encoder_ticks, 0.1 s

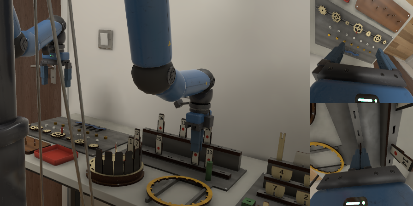R joints 11 8 80 0 -88 94, 475 -296 81, 0 0 -100, 96 -26 0, 6. L joints 9 23 84 0 -107 -9, 565 296 224, 0 0 -100, 0 100 0, 94. Torso joints 845. Base. Camera -555 -462 455, 93 29 -22, 31 -95 6
2178,2138,2954,2047,1052,3116,6,2156,2312,3000,2048,831,1940,94,845,0,0,2048

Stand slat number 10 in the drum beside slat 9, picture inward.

2178,2138,2954,2047,1052,3116,0,2156,2312,3000,2048,832,1940,94,845,0,0,2048
